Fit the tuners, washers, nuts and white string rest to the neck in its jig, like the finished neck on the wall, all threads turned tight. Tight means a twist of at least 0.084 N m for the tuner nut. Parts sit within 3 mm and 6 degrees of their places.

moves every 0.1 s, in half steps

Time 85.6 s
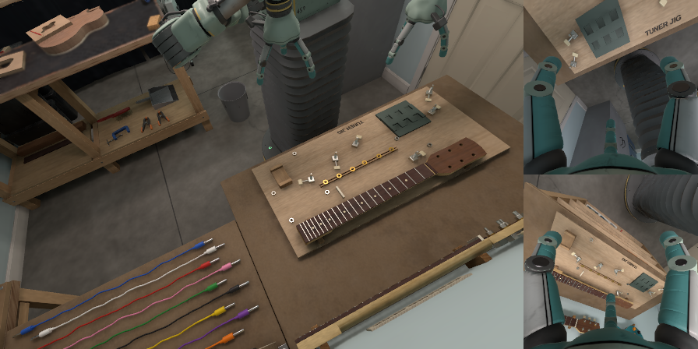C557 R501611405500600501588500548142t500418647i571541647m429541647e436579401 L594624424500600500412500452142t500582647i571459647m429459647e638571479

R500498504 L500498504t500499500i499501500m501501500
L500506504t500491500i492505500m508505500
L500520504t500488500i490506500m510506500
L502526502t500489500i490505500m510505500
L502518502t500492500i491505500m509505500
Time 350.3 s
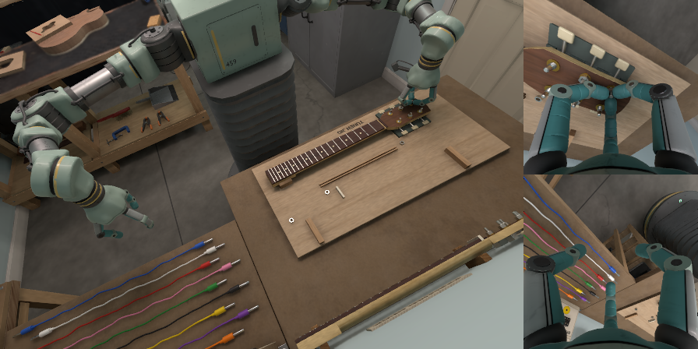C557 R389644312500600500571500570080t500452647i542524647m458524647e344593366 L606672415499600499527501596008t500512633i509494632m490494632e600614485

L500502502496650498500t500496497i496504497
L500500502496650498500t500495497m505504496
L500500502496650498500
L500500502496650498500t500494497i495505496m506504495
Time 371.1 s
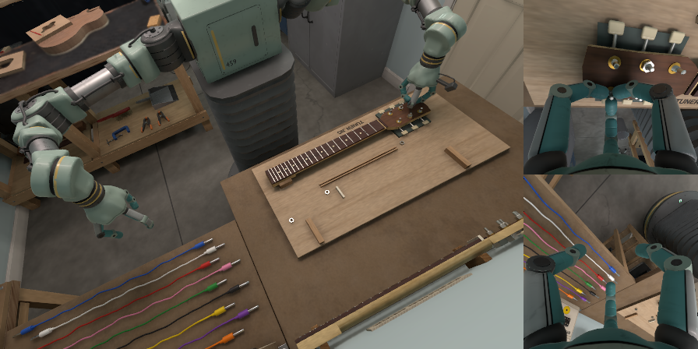C557 R389644312500600500571500570080t500452647i542524647m458524647e344593366 L606673415493599492446489417008t500512633i510493632m489495632e601605489

L498502502492588494500t500489492i487508490m515508489
L498502502494582494500t500488491i486510489m517507488
L498504502496560496500
Lt500487490i486513487m519506486
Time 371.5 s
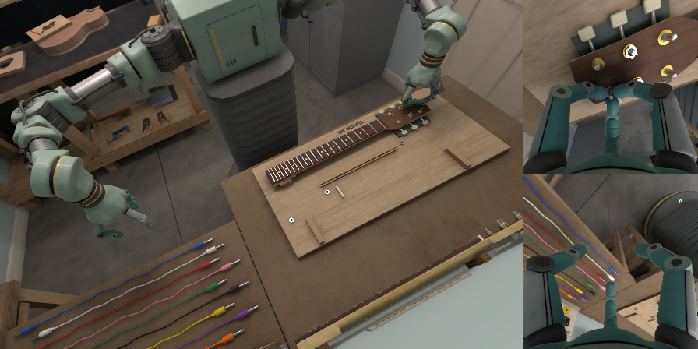C557 R389644312500600500571500570080t500452647i542524647m458524647e344593366 L606672415493599492414490449010t500512633i509491633m487497632e601605489

L498504502
Lt500486489i485515486m521506485
Lt500485488i485516485m522505484
L498504502500506500500
L498504502498524498500
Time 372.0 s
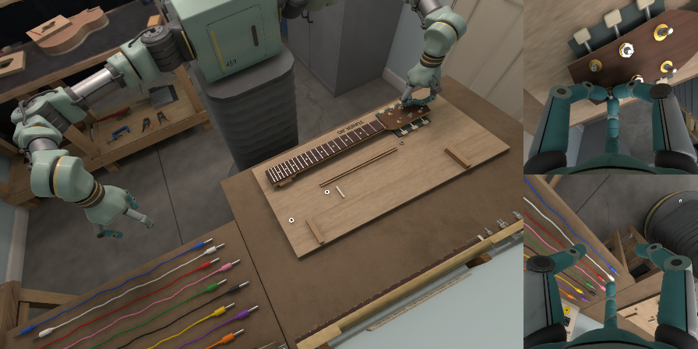C557 R389644312500600500571500570080t500452647i542524647m458524647e344593366 L606672415493599492412490454010t500512633i509491633m487497632e601605489

L498504502496546496500i485517484m523505484
L498504502494560496500
L498504502496562496500
L498504502496546496500
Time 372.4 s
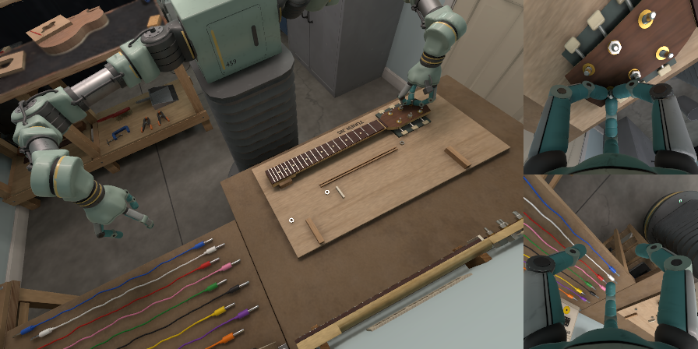C557 R389644312500600500571500570080t500452647i542524647m458524647e344593366 L606672415493599491402491480009t500512633i509492633m489495632e601604489

L498504502498526498500
hold
hold
hold
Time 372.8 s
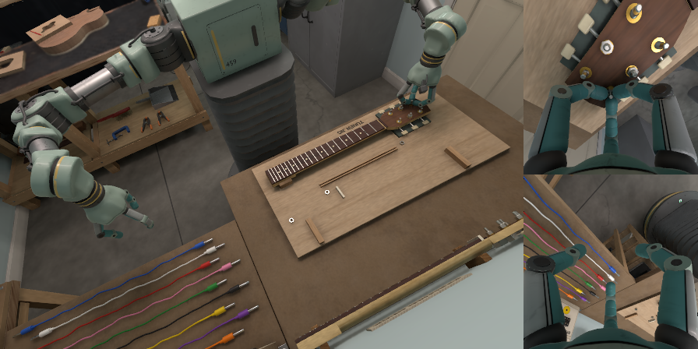C557 R389644312500600500571500570080t500452647i542524647m458524647e344593366 L607672415493599491401492491008t500512633i509492633m490495632e601604489

L498504500500524498500
L498504500498544496500
L498504502496562496500i486517485m521505485
L498504502494562496500
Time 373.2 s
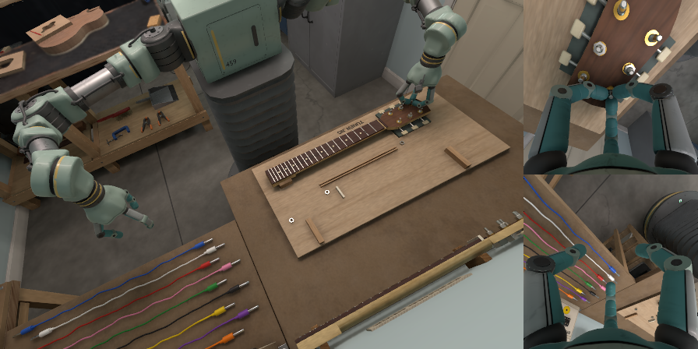C557 R389644312500600500571500570080t500452647i542524647m458524647e344593366 L607672415493599492401494509008t500512632i509492632m489495632e601604489

L498504502496546496500
L498504502498526498500
hold
hold
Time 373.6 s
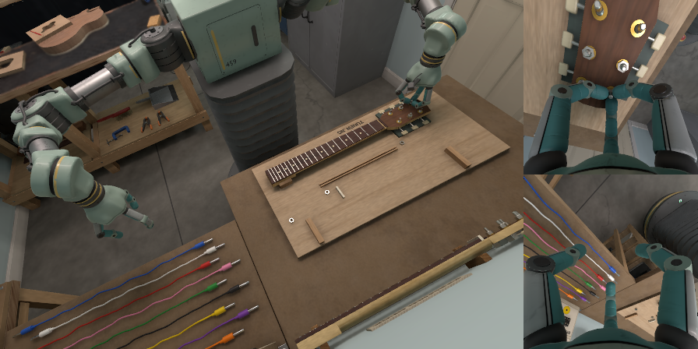C557 R389644312500600500571500570080t500452647i542524647m458524647e344593366 L607672415493599491404495528008t500512632i510493633m489495632e601604489

hold
L498502502t500488491i487510489m517504489
L498496502t500496497i496505497m506501497
L498486502t500501500i501500500m499500500
L498476502502504498500
L496466500508502492500t500502500i502499500m498499500
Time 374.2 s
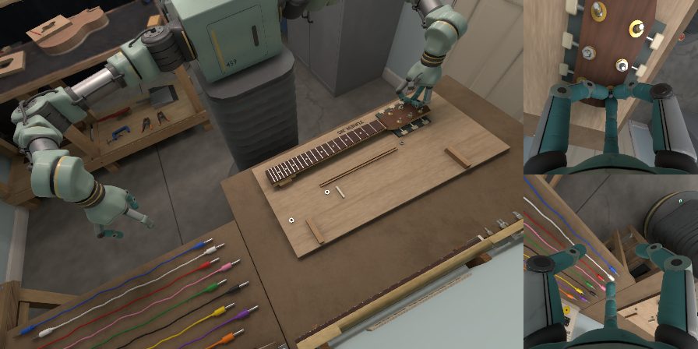C557 R390644312500600500571500570080t500452647i542524647m458524647e344593366 L606671415493599492404495529008t500512632i510493633m489495632e601604489

L494464498517500485500t500505500i504497500m496497500
L479470485515492487500i504498500
L461476470508480492500t500503500
L437484447502464498500i502500500m499498500
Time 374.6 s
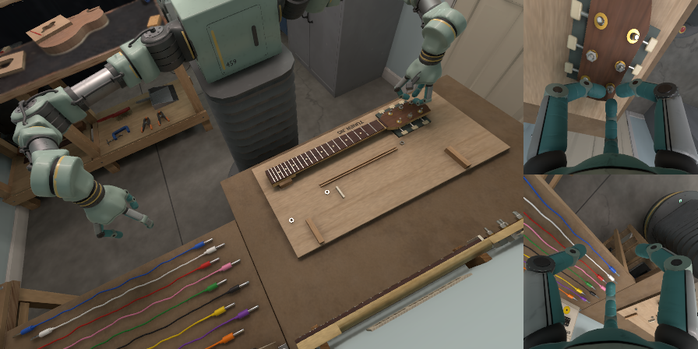C557 R389644312500600500571500570080t500452647i542524647m458524647e344593366 L604666413500600499403500525017t500517632i514491633m486493632e602606484

L414492427502452500500
L400496415500446500500
L394498410500444500500
L394498410500442500500
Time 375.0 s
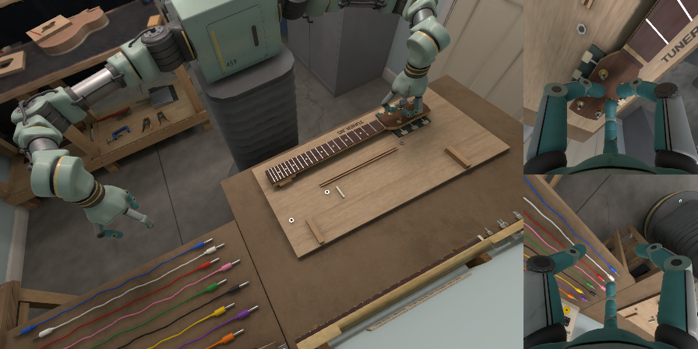C557 R389644312500600500571500570080t500452647i542524647m458524647e344593366 L589665399500600500400500496018t500517632i515491633m485491632e602613468

L392498410500442500500
L392498412500440500500e475528373
L392498412500442500500e470514374
L394498412500440500500e464502374
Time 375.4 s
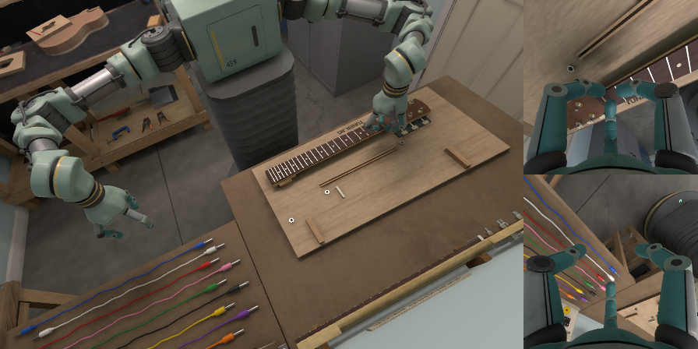C557 R389644312500600500571500570080t500452647i542524647m458524647e344593366 L570665384500600500408500462018t500517632i515491633m485491632e598618447

L394498410498442500500e458496376
L396498411498440500500e450494377
L396498411498442500500e442492379
L396498413500440500500e434490380
